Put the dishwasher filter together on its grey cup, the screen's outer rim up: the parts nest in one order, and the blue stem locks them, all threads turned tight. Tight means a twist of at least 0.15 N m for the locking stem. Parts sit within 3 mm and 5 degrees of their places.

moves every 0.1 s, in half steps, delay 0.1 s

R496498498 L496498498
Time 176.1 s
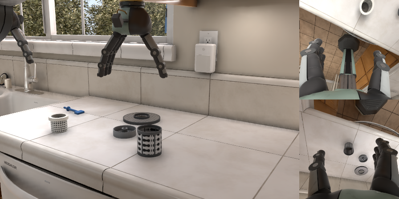C513 R487526441500600501403500525126t500425645i523574647m500574647r477574647e492437367 L389523489500600500597500475126t500576645i523426647m500426647r477426647e319429460

B502500496
B506499485
B513498470
R503500500 B519497455
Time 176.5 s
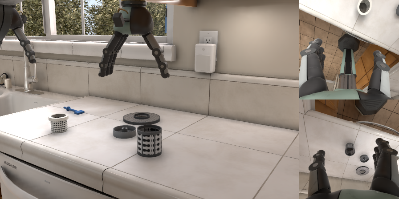C513 R489526438500600501404500528126t500425645i523574647m500574647r477574647e492437365 L393522490500600500596500472126t500576645i523426647m500426647r477426647e321429461

L504502502 B524496444
B527495436
B530495430
B530495428
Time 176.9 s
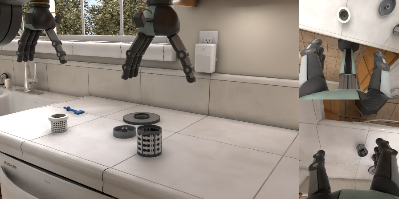C513 R504526426500600500410500544126t500425645i523574647m500574647r477574647e494437354 L419523494500600500590500456126t500576645i523426647m500426647r477426647e341429476

B528494431
B526495436
B523496444
B518497457
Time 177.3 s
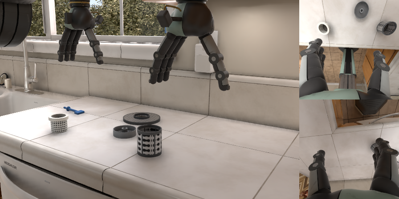C513 R518526407500600501421500562126t500425645i523574647m500574647r477574647e493437338 L448523491500600500579500439126t500576645i523426647m500426647r477426647e369429490

B513498470
B506499485
hold
hold
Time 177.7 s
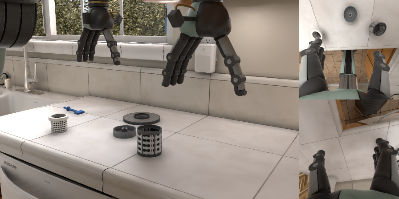C513 R523526400500600501426500567126t500425645i523574647m500574647r477574647e492437332 L459523488500600500574500433126t500576645i523426647m500426647r477426647e383429495

hold
hold
hold
E504500
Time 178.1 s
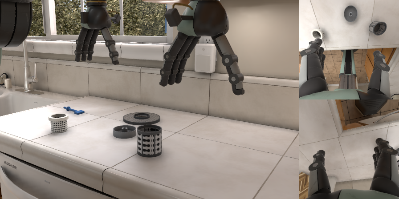C513 R522526400500600500426500567126t500425645i523574647m500574647r477574647e492437332 L458523488500600500574500433126t500576645i523426647m500426647r477426647e383429495

E523500
E554499
E586499
E608498
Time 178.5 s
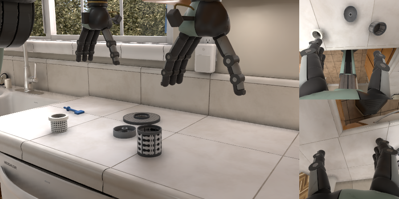C513 R522526400500600500426500567126t500425645i523574647m500574647r477574647e492437332 L459523488500600500574500433126t500576645i523426647m500426647r477426647e383429495

L497498500 E612498
R497498500 E595499
E563499
hold
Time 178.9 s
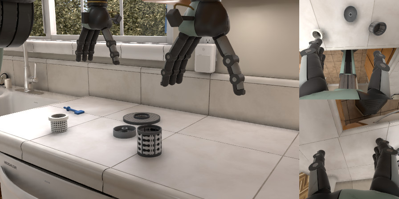C513 R522526400500600500426500567126t500425645i523574647m500574647r477574647e492437332 L459523488500600500574500433126t500576645i523426647m500426647r477426647e383429495

hold
hold
hold
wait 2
R492512493507500501500t500501500i500499500m500499500r500499500 L495500503500498500500t500499500i500501500m500501500r500501500
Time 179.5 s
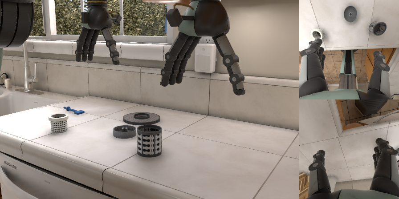C513 R522526400500600500426500567126t500425645i523574647m500574647r477574647e492437332 L459523488500600500574500433126t500576645i523426647m500426647r477426647e383429495

R486528487515502503500t500504500i500496500m500496500r500496500 L492502506500494500500t500495500i500505500m500505500r500505500
R482544478523502508500t500508500i500492500m500492500r500492500 L490506507500490500500t500492500i500508500m500508500r500508500
R478556475528502510500t500510500i500490500m500490500r500490500e503588415 L491506509500490500500t500490500i500510500m500510500r500510500
R474564480531502511500t500510500i500490500m500490500r500490500e486578422 L490508515500486500500t500490500i500510500m500510500r500510500
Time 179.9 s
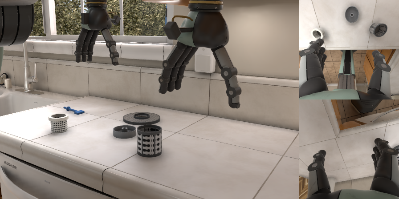C513 R520532397497599511427490568123t500429645i523569647m500569647r477569647e493447321 L458524490500600500577500436123t500571645i523431647m500431647r477431647e382430496

R470566491528504510500t500508499i500491499m500491499r500491499e481566438 L484514526502478499500t500491500i500510500m500510500r500510500
R466570500528504510500t500507499i500496499m500496499r500496499e479562448 L479520538500472500500t500493500i500511500m500511500r500511500
R464568517523504510500t500503500i500501500m500501500r500501500e493550470 L476524544500466500500t500494500i500511500m500511500r500511500
R461568541518504509500t500503502i500496501m500496501r500496501e520550494 L474530550500458500500t500494500i500511500m500511500r500511500
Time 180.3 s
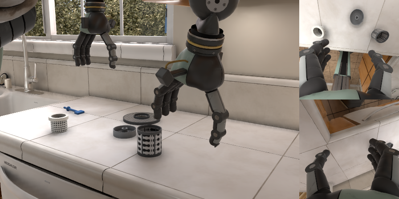C513 R515547395489594532430470565101t500439645i523558647m500558647r477558647e489462306 L455527495500600500586500448099t500561646i523444647m500444647r477444647e381432499

R465558559509506504500t500497500i500498500m500498500r500498500e546562514 L474530550500456500500t500493500i500510500m500510500r500510500
R475536568500506500500t500500499 L477528546500460500500t500492499i500504500m500504500r500504500
R479520568495504498500t500505500i500499500m500499500r500499500 L478524543502464499500t500491499i500504500m500504500r500504500
R483510554492502497500t500501499i500501500m500501500r500501500 L481518533502472499500t500491500
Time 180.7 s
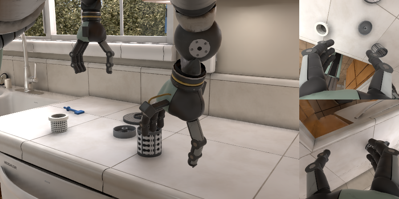C513 R508559407487591540434462565099t500439646i523556647m500556647r477556647e498476308 L450533505500600499597500477081t500554646i523455647m500455647r477455647e377437506

R490502537492502497500t500501500 L485512519500482500500t500496501i500505500m500505500r500505500
R493498526495502498500e536594551 L489508513500486500500t500501500i500501500m500501500r500501500
R491500525495502498500e532560553 L490506515500486500500t500499500
R490500528494500497500e532534556 L488508515500486500500t500498500i500501500m500501500r500501500
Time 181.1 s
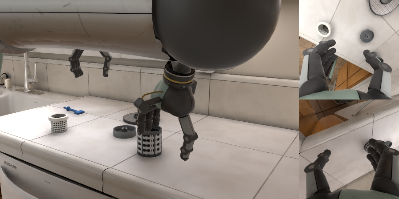C513 R506561417488593536435466567097t500441645i523556647m500556647r477556647e509499319 L448537511500600500600500494072t500548646i523458647m500458647r477458647e375440510

R492498531494500497500e531512554 L487510518500486500500t500487499i500506500m500506500r500506500
R493500533493500499500e529492550 L488510520500486500500t500498500i500499500m500499500r500499500
R490500537493502499500e529484555 L486512521500482500500t500499500
R492498540492502497500e530484566 L486512521502480499500t500503500
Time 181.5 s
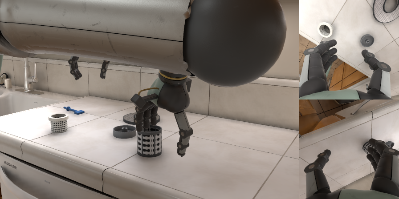C513 R505561423489594531435470569098t500441645i523556647m500556647r477556647e515502330 L446539515500600499600500505063t500542645i523461647m500461647r477461647e373442512

R490498541491502496500e527478569 L487512523502480499500e496520518
R490500541491502496500e526476570 L485514524500480500500e494530523
R487500557489502497500e526468593 L483518532500474500500e492530524
R483502579484502495500e526456631 L478526543500462500500e490530523
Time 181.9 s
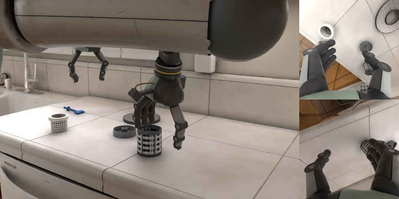C513 R503562432492596525435475572098t500441645i523556647m500556647r477556647e521498343 L444542520500600500598500520069t500544645i523457647m500457647r477457647e371446516

R480502596481502494500e516448654 L472530551500456500500
R479502602481504494500e500440656 L470532554500456500500
R479502597481504494500e482432650 L475524543500464500500
R479502590481504494500e465430647 L483516527502474499500
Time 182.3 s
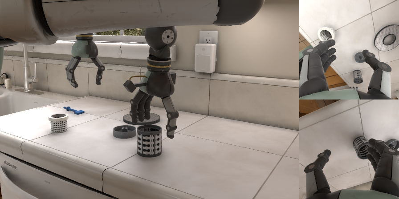C513 R500563451495599512436487576098t500441645i523556647m500556647r477556647e524487374 L439548530500600499587501548070t500544645i523457647m500457647r477457647e368452521

R484500572486504494500e460442618 L490508515502484499500
R489500549491502496500e465458579 L492504506500490500500
R495500525496500497500e477476546 L496500502
hold
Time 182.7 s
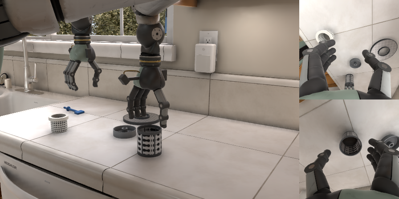C513 R497563468499600501438499578098t500441645i523556647m500556647r477556647e516474399 L436551535500600499579500561070t500544645i523457647m500457647r477457647e366454522

hold
hold
hold
hold
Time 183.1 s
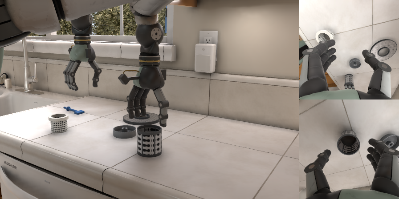C513 R497563469500600500438500578098t500441645i523556647m500556647r477556647e515472400 L436551535500600500579500561070t500544645i523457647m500457647r477457647e366454522

hold
R496498497 L497498495
hold
R498498496
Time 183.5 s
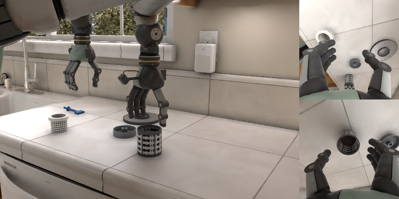C513 R497563469500600500438500578098t500441645i523556647m500556647r477556647e515472400 L436551535500600499579500561070t500544645i523457647m500457647r477457647e366454522

hold
hold
R500506496
R499514494e497496504
R499526494e495492507
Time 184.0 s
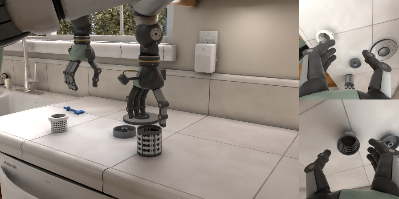C513 R497564468500600500438499578098t500441645i523556647m500556647r477556647e515473400 L436551535500600499579500561070t500544645i523457647m500457647r477457647e366454523

R498532496t500502500i500499500m500499500r500499500e493494513
R498536496t500505500i500495500m500495500r500495500e496506514
R499532498t500509500i500492500m500492500r500492500
R499524498t500511500i500490500m500489500r500489500
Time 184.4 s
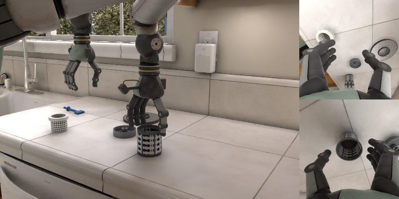C513 R497571468500600500438500578095t500443645i523555647m500555647r477555647e515472401 L436551535500600500579500561070t500544645i523457647m500457647r477457647e366454523

R498514496i500489500m500489500r500489500
R498506496t500507500i500488500m500488500r500488500
Rt500505500i500488500m500488500r500488500
R499498498t500506500i500488500m500488500r500488500
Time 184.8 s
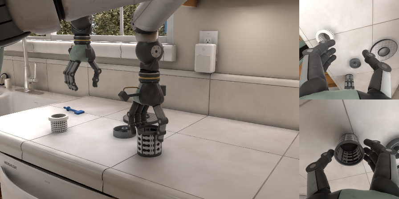C513 R497575468500600500438500578073t500452645i523543647m500543647r477543647e515474402 L436551535500600499579500561070t500544645i523457647m500457647r477457647e366454523

Rt500495500i500488500m500501500r500488500
Rt500499500i500500499m500499500r500500499
Rt500506499i500500499m500497499r500501499
Rt500516499i500498499m500493499r500499499
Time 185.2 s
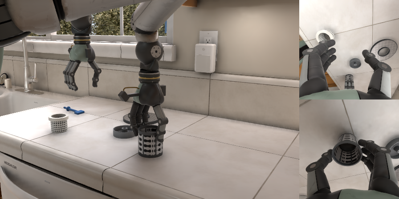C513 R497575468500600500438499578071t500450645i523531647m500539647r477532647e515474402 L436551535500600499579500561070t500544645i523457647m500457647r477457647e366454523

Rt500518498i500494499m500491498r500493499
Rt500515499m500489499
Rt500517498i500491499m500485498r500489499
R499496498
R497488499
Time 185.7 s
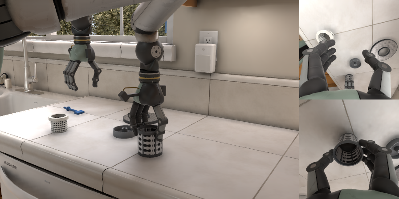C513 R497575468500600500438499578066t500455645i523532646m500539647r477533646e515474402 L436551535500600499579500561070t500544645i523457647m500457647r477457647e366454523

R496476505500498500500i500493499r500491498
R484462522500490500500
R473454543500480500500
R460464566499468498500 L497498499
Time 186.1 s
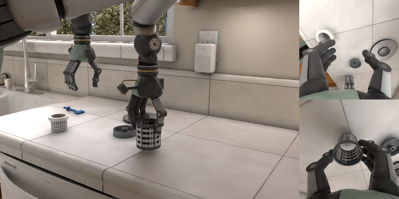C513 R495569471500600501434499575066t500454645i523531646m500538647r477532646e514472403 L436551535500600500579500561070t500544645i523457647m500457647r477457647e366454523

R450478585499460498500
R444492595500458500500e434494593
R444500595500458500500e427496588
R446500591502458499500
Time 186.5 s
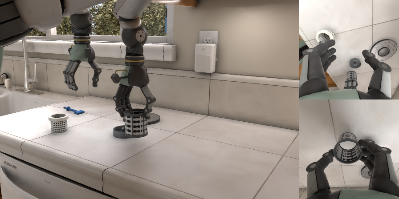C513 R484565490500600500415500552066t500454645i523532646m500538647r477531646e503469420 L436551535500600499579500561070t500544645i523457647m500457647r477457647e366454522

R452500581503462501500
R465500559503472501500
R477500534502482499500
R491504514
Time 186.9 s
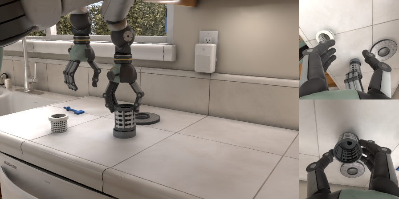C513 R475565507500600500404500529066t500454645i523532646m500538647r477531646e487470435 L436551535500600499579500561070t500544645i523457647m500457647r477457647e366454522

R498508501
R502506495
hold
hold
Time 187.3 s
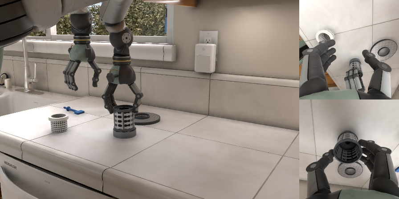C513 R474567508500600500404500527066t500454645i523532646m500538647r477531646e485471437 L436551535500600499579500561070t500544645i523457647m500457647r477457647e366454522

hold
hold
hold
R502498495
hold
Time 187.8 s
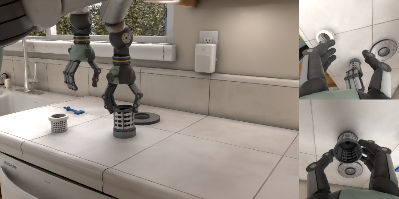C513 R474567508500600501404500528066t500454645i523532646m500538647r477531646e485471437 L436551535500600499579500561070t500544645i523457647m500457647r477457647e366454522

hold
hold
R502486495499498503500
R503476496
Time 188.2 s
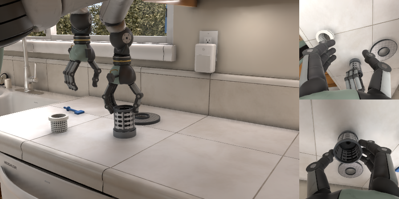C513 R475567508500600501404500528066t500454645i523532646m500538647r477531646e485471437 L436551535500600499579500561070t500544645i523457647m500457647r477457647e366454522

R503484496501500502500
R500500496
hold
R501500497
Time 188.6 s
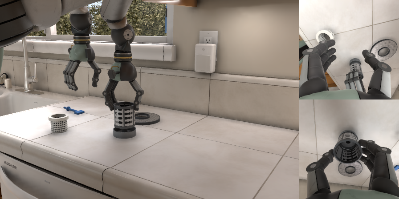C513 R475564507499600501404499527066t500454645i523532646m500538647r477531646e486470436 L436551535500600499579500561070t500544645i523457647m500457647r477457647e366454522

hold
hold
hold
R500502496
R498508496503500501500
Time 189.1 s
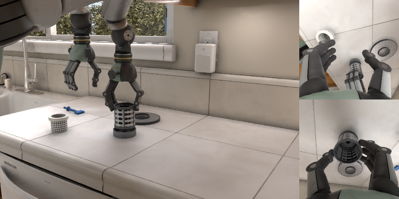C513 R475565508499600500404499527066t500454645i523532646m500538647r477531646e486470436 L436551535500600499579500561070t500544645i523457647m500457647r477457647e366454522

R498510496
R501510497i500492498
R501510497
R500508496
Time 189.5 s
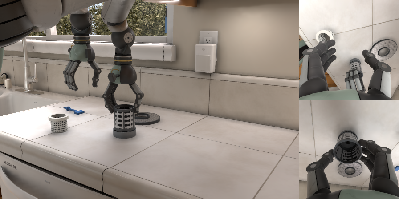C513 R475567508498600502404498527066t500454645i523531646m500538647r477531646e487471436 L436551535500600499579500561070t500544645i523457647m500457647r477457647e366454522

R500508496
R500508496
R500508496
R500508496
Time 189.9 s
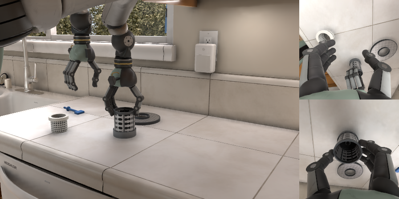C513 R475569508498600501404498527066t500454645i523531646m500538647r477531646e487472436 L436551535500600499579500561070t500544645i523457647m500457647r477457647e366454522

R498510496
R499508498
R501504497
hold
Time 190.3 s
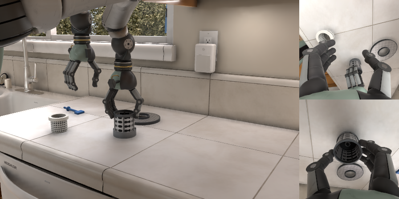C513 R475571508498600501404498527066t500454645i523531646m500538647r477531646e487474437 L436551535500600499579500561070t500544645i523457647m500457647r477457647e366454522

R500500496
hold
Rt500517499m500489499r500493499
Rt500506501i500504501m500498501r500504501
Rt500483501i500524504m500523501r500521503
Rt500458491i500548496m500549491r500548495
Rt500446481i500556487m500553486r500557487
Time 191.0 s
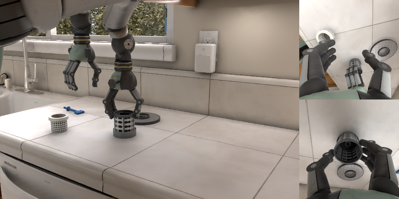C513 R475571508499600502404498527072t500453646i523538648m500543648r477537648e487474436 L436551535500600499579500561070t500544645i523457647m500457647r477457647e366454522

Rt500459481i500546481m500537485r500549481
Rt500475484i500527485m500520488r500526486
Ri500515489m500512491r500514490
Ri500507495
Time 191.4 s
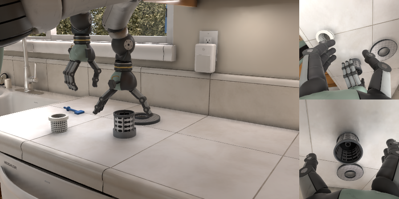C513 R475572508498600501404498527126t500407632i523595634m500594634r477596633e487474437 L436551535500600499579500561070t500544645i523457647m500457647r477457647e366454522

Rt500493494
Rt500495496
R500496496t500499500i500498501m500497501r500498501 L504500498
R503490492506504503500t500499500i500499500m500499500r500499500 L516508501t500496500i500502500m500502500r500502500
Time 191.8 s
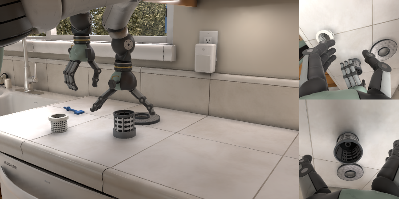C513 R475572508498600501404498527126t500399626i523603629m500601630r477600630e487474437 L436551535500600499579500561070t500544645i523457647m500457647r477457647e366454522

R504484486513510511500t500504503i500498502m500498502r500498502 L537520506t500499500i500501500m500501500r500501500
R510474477522516520500t500502502i500499501m500501499r500499500e576498430 L569536511t500495500i500503500m500503500r500503500
R514464470530522527500t500503502i500497502r500499500e595506401 L596548515t500500499i500501500m500501500r500501500e603558489
R515456467534526534500t500501501r500500499e599520383 L607558518t500501500e616574480
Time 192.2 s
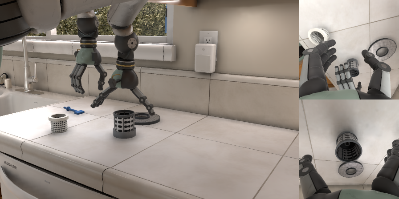C513 R475569506491599511406488533126t500400627i523601630m500598632r477598632e497473428 L444556538500600499579501561067t500543645i523458647m500458647r477458647e375458522

R512458467533524537500r500502499 L606560521502498499500e623574463
R509458470530522536500 L599554520t500501500
R507458469528522537500r500502499 L589550519504500498500
R507458469528520540500 L567538517
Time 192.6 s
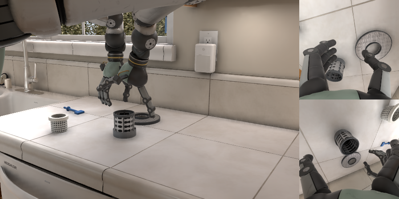C513 R478560500471588537421456542126t500401628i523598632m500596632r477598631e516479402 L467569542499600499579501562066t500543645i523459647m500459647r477459647e400473515

R509458470527520542500 L546524510e571570442
R507458471528520544500 L522510504e543552462
R507458471527518547500 L504502500e519526481
R506460472525514548500
